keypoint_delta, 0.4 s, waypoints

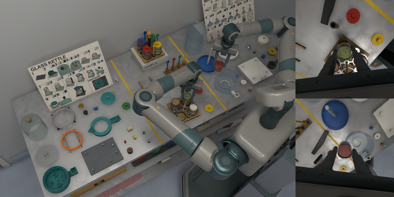R 420 1322 1033, -1 100 0, 94 0 -34, 49. L 231 1426 872, 0 100 0, 94 0 -34, 49. Base. Camera 2291, 0 86 51, 100 0 0

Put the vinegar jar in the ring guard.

R500500500509499497491499503 L500511500491500502508500496 B500500500
